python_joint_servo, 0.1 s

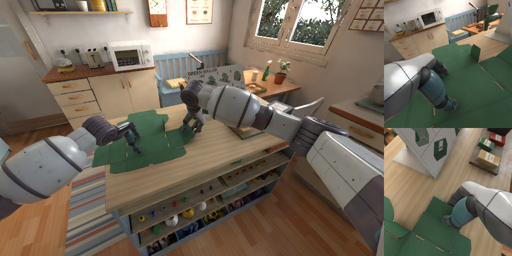R joints 90 42 -65 92 59 -95 134, 815 -208 41, 15 50 -85, 10 -87 -49, 15, tips 22 41 153, 30 76 154, 5 76 154. L joints 82 37 -64 99 40 -62 65, 822 51 25, 5 -32 -95, -100 -2 -5, 83, tips 22 -6 153, 30 -109 155, 6 -109 153. Torso joints 459. Base. Head -19 38. Camera 206 -28 550, 75 -26 -61, -33 -95 0
right.servo_j([1.574, 0.727, -1.138, 1.605, 1.034, -1.660, 2.332])
right.gripper.move(0.015)
right.move_thumb(0.022, 0.041, 0.153)
right.move_index(0.030, 0.076, 0.154)
right.move_middle(0.005, 0.076, 0.154)
left.servo_j([1.431, 0.645, -1.109, 1.724, 0.691, -1.091, 1.141])
left.gripper.move(0.083)
left.move_thumb(0.022, -0.006, 0.153)
left.move_index(0.030, -0.109, 0.155)
left.move_middle(0.006, -0.109, 0.153)
torso.move(0.459)
base.move(0.000, 0.000, 0.000)
head.move(-0.332, 0.661)

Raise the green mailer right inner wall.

right.servo_j([1.627, 0.698, -1.162, 1.610, 1.032, -1.725, 2.368])
right.gripper.move(0.014)
right.move_thumb(0.022, 0.040, 0.153)
right.move_index(0.030, 0.075, 0.154)
right.move_middle(0.005, 0.075, 0.154)
left.servo_j([1.414, 0.642, -1.114, 1.719, 0.662, -1.072, 1.154])
left.gripper.move(0.082)
left.move_thumb(0.021, -0.007, 0.153)
left.move_middle(0.006, -0.109, 0.155)
head.move(-0.330, 0.661)
